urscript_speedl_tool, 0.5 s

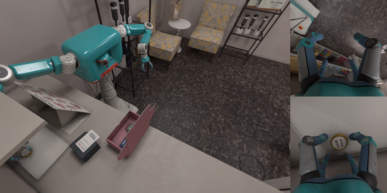R -692 793 232, 0 100 1, 2 1 -100, 71, tips 0 -42 123, 42 0 123, 0 43 123, -43 0 123. L 28 872 1057, 22 97 -13, 52 0 86, 96, tips 0 54 123, 55 0 123, 0 -55 123, -55 0 123. Base. Camera 1696, 1 79 62, 100 -1 0

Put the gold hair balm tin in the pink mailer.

speedl(in_tool([-0.001, 0.000, 0.062, 0.00, 0.00, 0.00]), a=5) # right
rq_move(112) # right
set_thumb([0.000, 0.000, 0.000]) # right
set_index([-0.002, 0.000, 0.000]) # right
set_middle([0.000, -0.002, 0.000]) # right
set_ring([0.003, 0.000, 0.000]) # right
speedl(in_tool([0.000, 0.000, 0.000, 0.00, 0.00, 0.00]), a=5) # left
rq_move(61) # left
set_thumb([0.000, 0.000, 0.000]) # left
set_index([0.000, 0.000, 0.000]) # left
set_middle([0.000, 0.000, 0.000]) # left
set_ring([0.000, 0.000, 0.000]) # left
set_base([0.000, 0.000, 0.000])
